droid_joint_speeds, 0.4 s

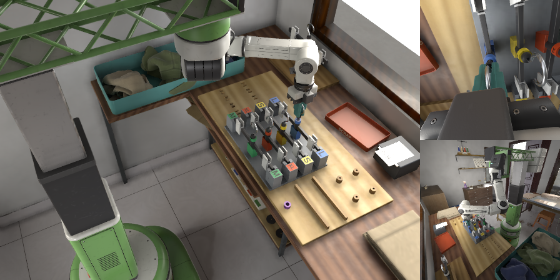R joints -66 61 95 105 -62 -91 50, 728 34 152, 0 -5 -100, -100 -1 0, 8. Torso joints 558. Base. Camera -27 -802 1223, 28 60 -75, 90 -44 -2

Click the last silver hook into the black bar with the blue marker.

[-0.01, -0.06, 0.06, -0.08, 0.07, 0.07, 0.05, 1.00, 0.000, 0.000, 0.000, 0.000]
